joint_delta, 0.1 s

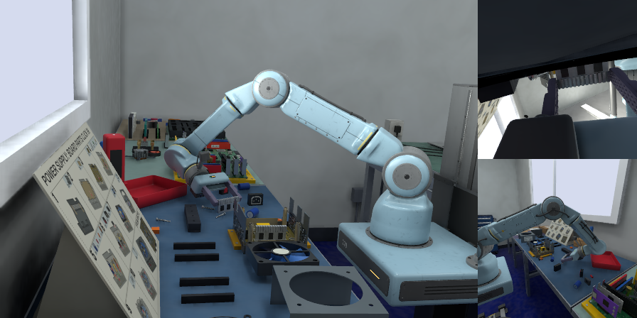R joints 30 58 6 78 -15 121 -15, 528 -125 31, -44 77 -47, -87 -50 0, 71. Torso joints 458. Base. Camera 693 1067 411, -18 -96 -21, -98 17 6

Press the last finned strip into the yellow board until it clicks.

R500501500500501499500501 B500500500
